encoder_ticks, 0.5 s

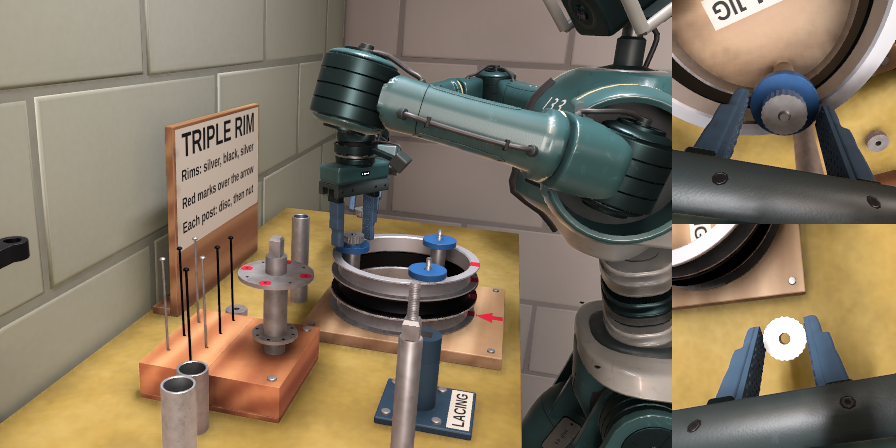R joints 98 61 -102 107 -63 66 -57, 430 -186 129, -5 50 -87, 99 11 0, 34. L joints 104 16 -102 99 -76 81 -133, 404 7 130, -3 2 -100, 56 83 0, 57. Torso joints 446. Base. Camera 176 1013 456, 24 -93 -29, -96 -26 4
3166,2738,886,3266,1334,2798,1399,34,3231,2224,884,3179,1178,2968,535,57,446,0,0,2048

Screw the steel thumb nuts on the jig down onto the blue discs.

3168,2734,890,3275,1339,2809,1386,0,3266,2235,918,3156,1220,3015,516,57,446,0,0,2048
